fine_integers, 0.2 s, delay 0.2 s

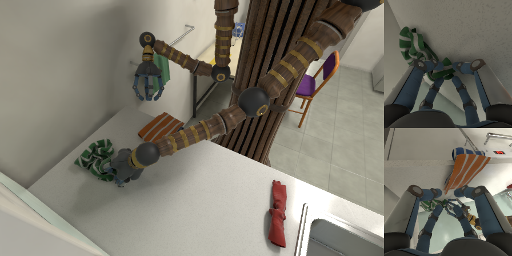R 443 -415 1047, 51 38 -77, 34 73 59, 48, tips 0 -34 179, 34 0 179, 0 34 179, -34 0 179. L 797 -265 945, 22 -62 -76, -69 45 -57, 38, tips 0 29 179, 29 0 179, 0 -29 179, -28 0 179. Camera 936 250 1701, -53 -40 -75, -61 79 0
44291,-41525,104730,7020,25211,7523,4808,0,-3387,17896,3402,4,17865,-35,3381,17877,-3427,5,17896,79695,-26472,94454,12044,-26234,10733,3812,0,2886,17937,2883,12,17911,27,-2885,17853,-2839,3,17879

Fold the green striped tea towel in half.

44278,-41511,104742,7018,25211,7524,4791,0,-3369,17890,3385,-5,17867,-46,3383,17871,-3415,10,17900,79728,-26600,94486,12045,-26237,10743,2796,0,2286,17837,2283,12,17911,27,-2485,17853,-2339,3,17879
